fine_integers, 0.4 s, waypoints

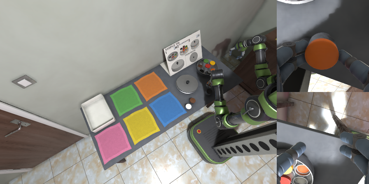R 536 -370 907, 0 0 -100, -92 -39 0, 53, tips 0 -36 145, 12 35 147, -12 34 147. L 429 -1 873, 0 1 -100, 37 -93 -1, 43, tips 0 30 145, 12 -30 146, -12 -30 147. Base. Camera 144 771 1980, 44 -14 -89, -48 -87 -10
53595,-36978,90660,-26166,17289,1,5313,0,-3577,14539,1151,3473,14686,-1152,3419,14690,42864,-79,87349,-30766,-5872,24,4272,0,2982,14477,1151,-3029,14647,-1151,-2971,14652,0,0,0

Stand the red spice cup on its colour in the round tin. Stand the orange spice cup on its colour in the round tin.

52501,-40118,91101,-25980,17705,8,5343,0,-3583,14534,1152,3417,14687,-1151,3449,14693,51550,-13361,87458,-30978,-5431,-15,2768,0,2016,14237,1152,-2125,14454,-1151,-2072,14459,-11,0,0
